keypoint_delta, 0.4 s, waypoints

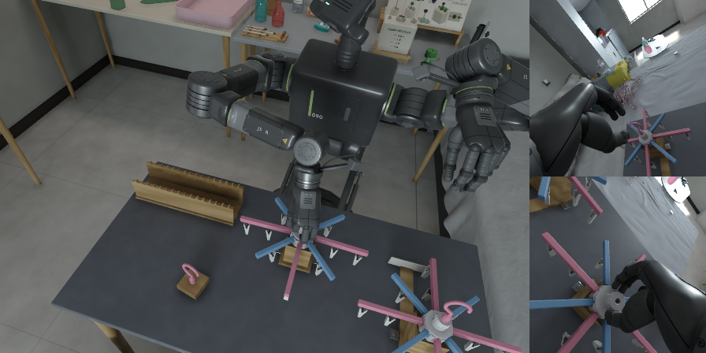R 145 711 495, 0 98 20, -2 20 -98, 36, tips 15 21 124, 23 73 125, 6 72 125, -10 40 64, -22 40 58. L 378 441 421, -7 94 -34, 0 34 94, 23, tips 15 -27 125, 24 -65 126, 7 -66 125, -10 -40 66, -22 -39 59. Base. Camera 861, 4 73 68, 100 -6 0

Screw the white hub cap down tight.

R520500509415499466509501501t500500500i501500501m500500500r500500501l500500501 L500500500500501504500498495t500500500i500500500m500500500r500500500l500500499 B500500500
